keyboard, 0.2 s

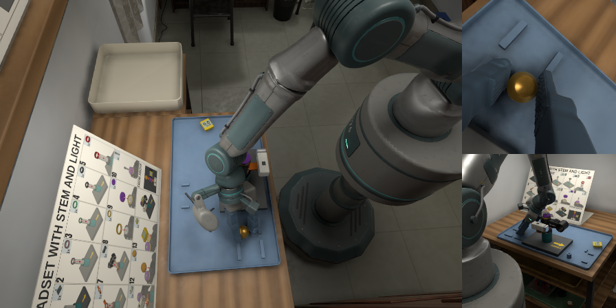R 47 773 168, 16 81 -56, -88 -13 -45, 34. Camera 801, 3 88 48, 100 -3 0

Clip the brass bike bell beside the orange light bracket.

> r12 w1 x11
